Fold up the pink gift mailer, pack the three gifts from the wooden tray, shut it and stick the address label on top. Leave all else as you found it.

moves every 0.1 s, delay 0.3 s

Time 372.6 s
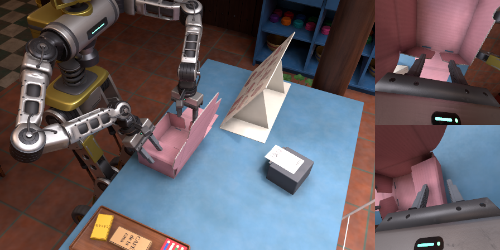C544 R474737451551585487453515413046e394677410 L500738500501600499415501552057e504664570

L499511501501498501500
hold
hold
R505509502504501501504 L499511502500500501497
R511515505508501502500
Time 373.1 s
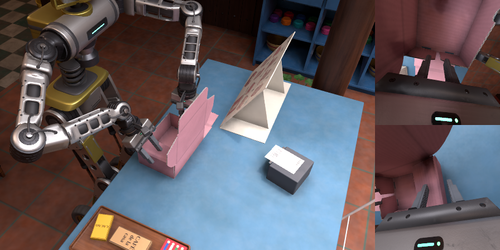C544 R474737452551585487453515413046e394677410 L500740499501600500413501550032e504665569

R512517504506501502496 L499510502
R509516501500501502489
R505515498492500505500
R504515496487500508489
R503515493487500508500
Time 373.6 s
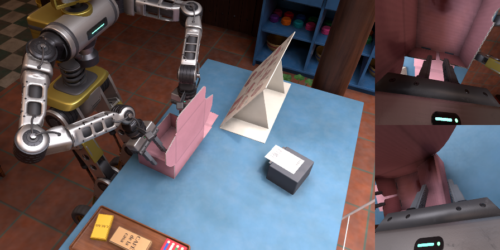C544 R477741453549587493452521415048e396679411 L500740499500600499413501549028e504666569

R502514495489500506487
R500514492493500504500
R500515494497499503491
R499517493498500502491
R500519495
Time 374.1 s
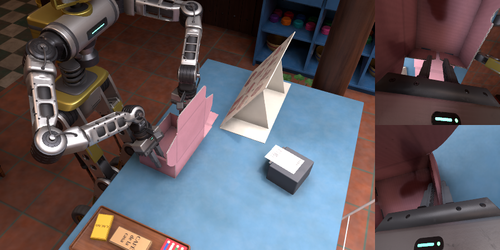C544 R478748451540588476450499413019e406683415 L500740499500600499413501549028e504666569

R500519496
R501501499500500500500 L501501499500500500500
hold
hold
R500500500499500500504
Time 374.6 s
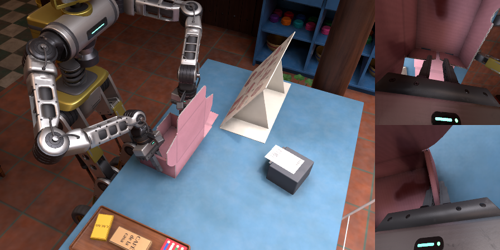C544 R478753450540588475452497412011e406685416 L500740499500600499413501549028e504666569

hold
hold
R500500499499501500497
hold
R501502499 L500505500
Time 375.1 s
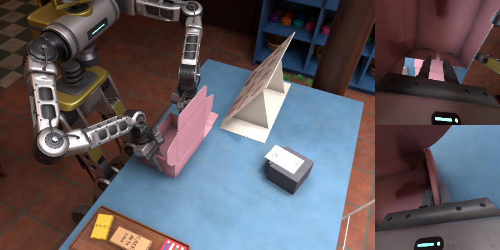C544 R479752450540588476452498412014e406685415 L500740499500600498413501549029e504665569

R502506498499500500500 L500509500
R502508498 L500510501
R502509499499501501494
R502510499499501501494
R502510499498501501495 L500510501
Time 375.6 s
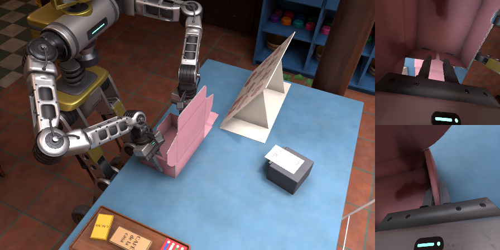C544 R479753449540588475452497412012e406686416 L500740499501600498413501549030e503666569

R502512499498501502495
R502516499
R501518499
R501518499497501502500
hold
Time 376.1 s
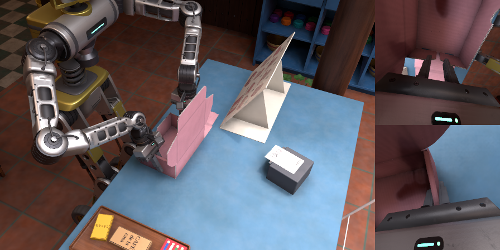C544 R479753449541588476452499412009e405686416 L500740499501600498413502549030e503666569

hold
R502516499 L499496505501498501500
R502514499 L499484511501494501490
L502482525501480501500
R499513498 L506489539501466502483e505489539
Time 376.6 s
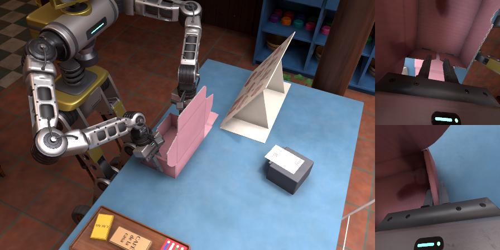C544 R479753449541588476452499412009e405686416 L500740499501600498413502549029e503666569

L511497542501459502500
L514502538501458501496
L518506532501458501500
L522509528500457501494
L524511526500457500500
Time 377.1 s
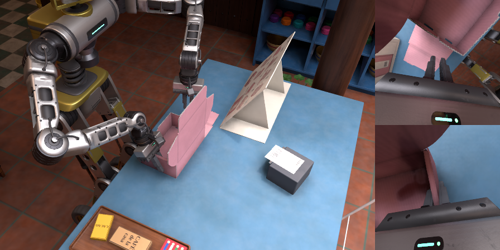C544 R479753450541588476452499412009e405686416 L502734514500600499400500507012e505662584

L524514526501458500500e496503521
L525522525501463500500e496506516
L525531523502470499500e496512511
L520534516502480499500e497515504
L513532510501488499500e498514499
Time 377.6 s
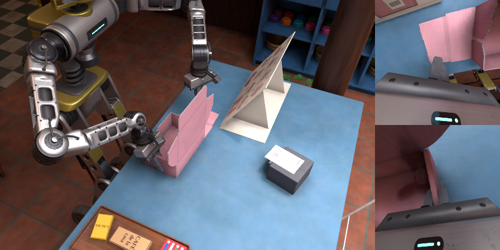C544 R479753450541588476452499412009e405686416 L511737529500600499420500440000e504664599

L506528504e499511496
L502522499500498500500
L498512493
L496504490
L496501491499501501500
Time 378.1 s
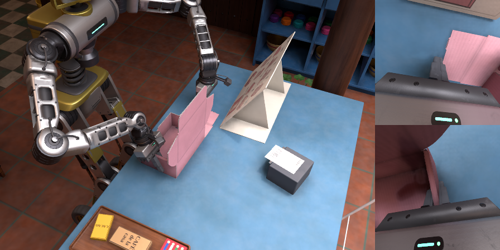C544 R479753450541588476452499412009e405686416 L521753538501600502452502413000e502671600

L497498494497501502500
L497492495495501503500
L497485493493501504500
L495481491492501504500
L494479488492501504500
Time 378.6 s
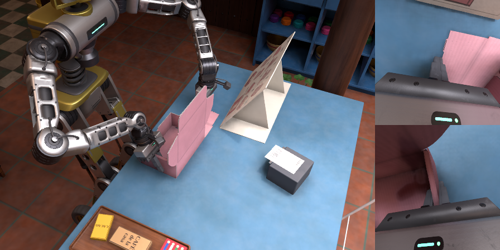C544 R479753450541588476452499412009e405686416 L520756536501600501452501412000e502672599

L492480485492501505500
L490482482491501506500
L488488479489501506500
L487494475487501507500
L489502475486500505500
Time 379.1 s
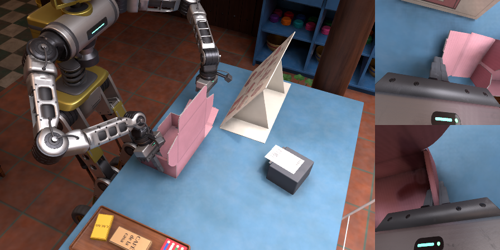C544 R479753450541588476452499412009e405686416 L519747534495599489453488413000e501669604

L493503477484498501520e496508508
R499513498 L497496481483496498500e494504515
L499487484483495495538e493501518
L499486486486494492500
L495490487489493490526
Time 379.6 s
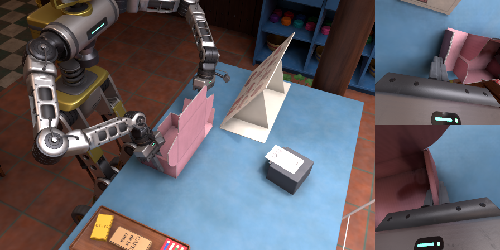C544 R479753450541588476452499412009e405686416 L514744524488594470454467417000e500672607

L493495486492492489500
L491499484493493489500
L488501479494494490500
L486501475496496492487
L486501473498498496500
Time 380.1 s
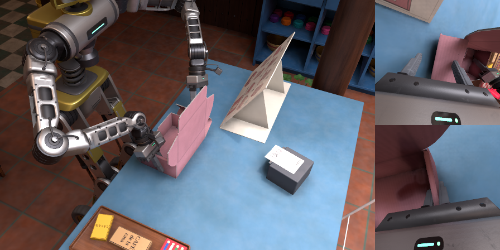C544 R479753450541588476452499412009e405686416 L512738516505584446457453423075e497673614

L486500472499499499481e506510474
L487499473
L486505473501501501500
L494510481507501497500
L500512491513500493495
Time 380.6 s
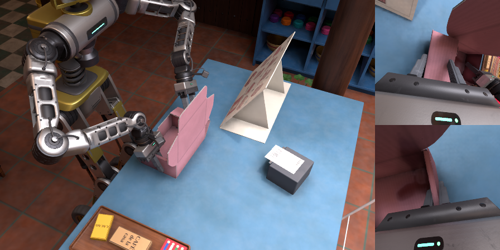C544 R479753450541588476452499412009e405686416 L505736503522577441457453423051e498680606

L503514495516500491500
L503517495516500492492
L505518496516500492500e502497468
L504518497515501492488
L506516499513501493500
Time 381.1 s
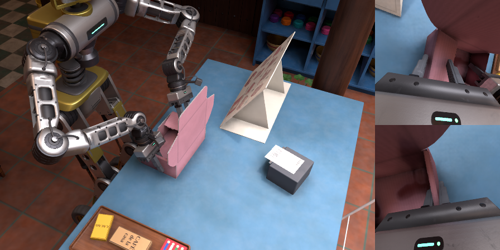C544 R479753449541588476452499412009e405686416 L501739496528583451455467417047e501682590

L504517499510501496490
L505516501507501498490
L506519501503501499490
L505520501502500500490
L503521500501499500493
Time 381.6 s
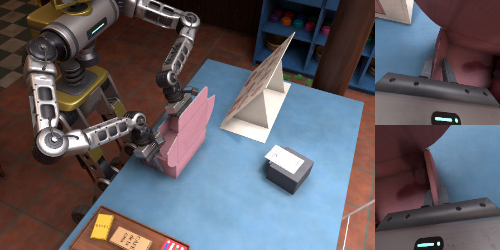C544 R479753449541588476451499413009e405686416 L504746497541588476452499412024e501681576

L502522500
L501521500502500501493
L500516500502500500493
L499514499503499500495
L499517499
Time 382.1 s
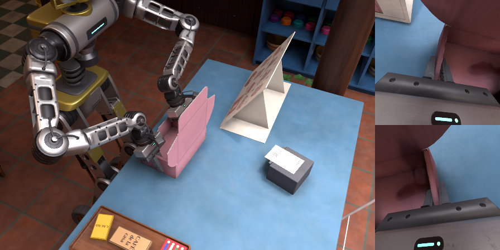C544 R479753449541588476451499413009e405686416 L506752497543588478451501413013e500683576

L499521499
L499522499
hold
hold
R499518500498500502507 L499523499503499501507
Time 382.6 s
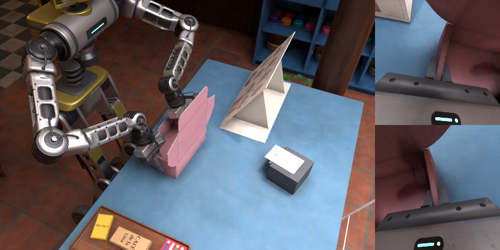C544 R479753449541588476451499413009e405686416 L506753498543587477451501413009e500684577

R499522500 L499525499e496507491
R499523500498500502507 L499525499503499500507
R499523500 L501523498
R500523500497500501500 L501523498
L501524498
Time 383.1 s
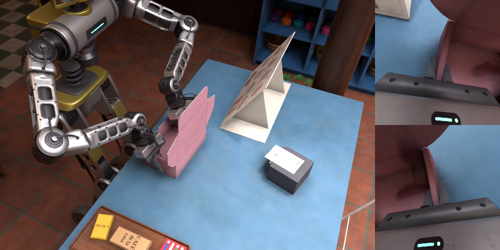C544 R479754449541588476451499413010e405686416 L506754498541589479451501413010e500684576

R500523500
hold
hold
hold
R500523500497500500510 L501524498501499497510
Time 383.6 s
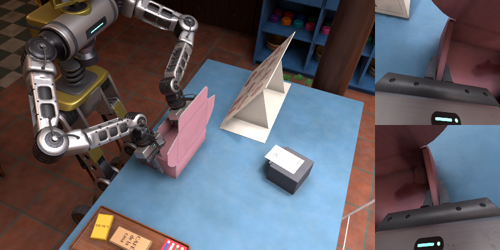C544 R479754449540589476451498413010e406686416 L506755498540589479451501413010e500684576

R500523500497500500509 L501524498501499497509
hold
L502523498501499496500
R501517499497501499510 L502518498501499496510
R501508499 L502510498
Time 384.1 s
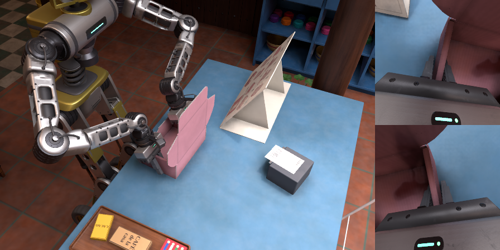C544 R479754449539589477452498412019e406686416 L505755498539590479451501413019e500684576

R501500499497501498513 L502502498500498496512
R502493499e502496499 L502494498
R502490499 L502492499
hold
hold
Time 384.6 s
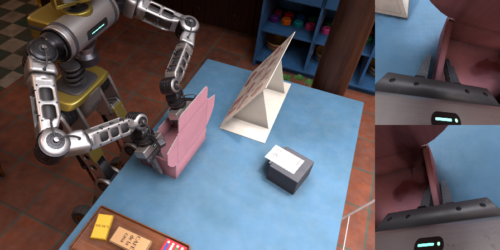C544 R479754449537590476452497412019e406686416 L505754497539590479450501413032e500684576

hold
hold
hold
hold
hold
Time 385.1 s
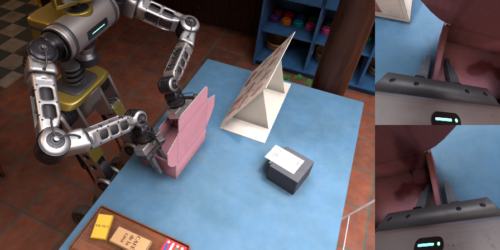C544 R479751449539588474451496413032e407685416 L506752497542588480452503412032e500683575

hold
R500502500
L500502501
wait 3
R496486503502500502503 L496485503501500503503
R491470506504501504507 L492469506502501506507e507481506
R488458507505501506500 L489457507502501507500e508476507
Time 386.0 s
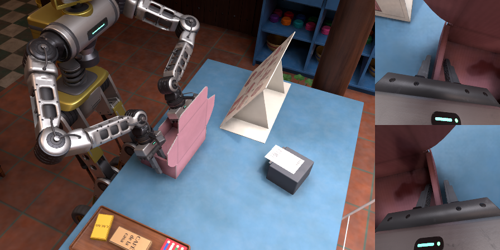C544 R479752449539588474451496413032e407685416 L506752497542588480452503412032e500683576

R486457506505500507528 L489455509503502508504e508474509
R482465495505498507500 L498454514507510508500
R478477482504496507530 L509456520511520507500
R472493464503495508500 L519464527514530507500
R467506450502493509506 L527473533515536508500
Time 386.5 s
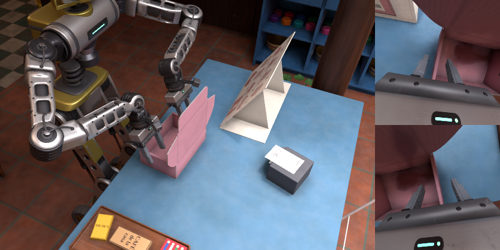C544 R474736452532592480451498413067e405678413 L502736500533593482450501413043e503674579

R465512443502491509500 L530482536514538509500
R464513442502490509500 L529490535512538509503
R464511442503489510500 L525500530509535508500
R464509442504489510500 L520506524506529507500
R464507442504489509500 L511506514504517505500
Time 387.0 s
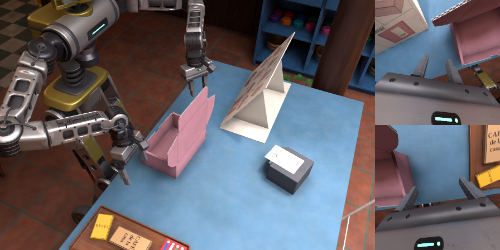C544 R457733428519598489463496407102e383668408 L513718517510599494409506459044e505661592

R466507445503490508500
R472509457502491507500
R480510471502493505500
R489507485501496503500
hold
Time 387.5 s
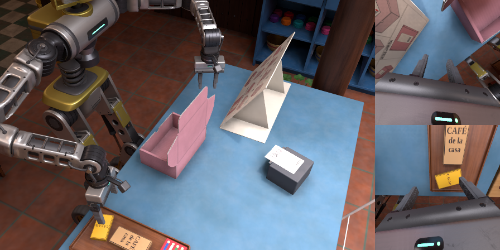C544 R439738398504600498482498402102e369662410 L520719526499600500400499493046e504660596

hold
R501500500
hold
hold
hold
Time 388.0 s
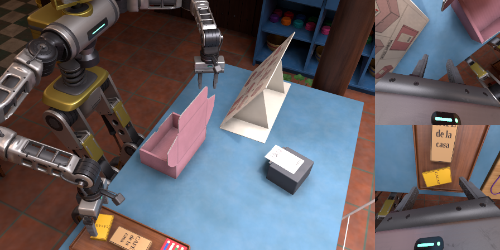C544 R435740393500600499487499401102e368663410 L520719526499600500400499493046e504660596

R500499500 L500499500
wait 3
R500510500
R499520500
R498524500
R499523500e506504499
